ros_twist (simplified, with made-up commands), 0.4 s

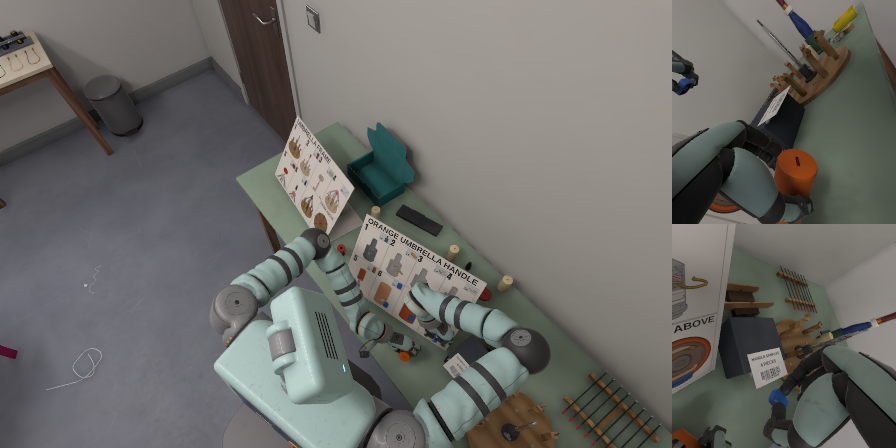R 366 -176 187, -18 10 -98, 14 -98 -13, 4, tips 13 27 90, 15 49 92, 5 37 53. L 328 -120 52, 10 -26 -96, -37 89 -28, 32, tips 12 -13 104, 17 -57 105, 4 -58 105. Base. Camera -50 -204 1382, 40 35 -84, 59 -80 -5

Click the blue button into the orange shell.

right_twist: {linear: {x: -0.006, y: 0.055, z: -0.125}, angular: {x: -0.10, y: -0.06, z: 0.00}}
right_gripper: {position: 0.000}
right_thumb: {thumb_x: 0.000, thumb_y: 0.000, thumb_z: 0.000}
right_index: {index_x: 0.000, index_y: 0.000, index_z: 0.000}
right_middle: {middle_x: 0.000, middle_y: 0.000, middle_z: 0.000}
left_twist: {linear: {x: 0.006, y: -0.016, z: -0.015}, angular: {x: 0.17, y: -0.66, z: -0.08}}
left_gripper: {position: 0.017}
left_thumb: {thumb_x: 0.000, thumb_y: 0.000, thumb_z: 0.000}
left_index: {index_x: 0.000, index_y: 0.000, index_z: 0.000}
left_middle: {middle_x: 0.000, middle_y: 0.000, middle_z: 0.000}
cmd_vel: {linear: {x: 0.000, y: 0.000}, angular: {z: 0.000}}
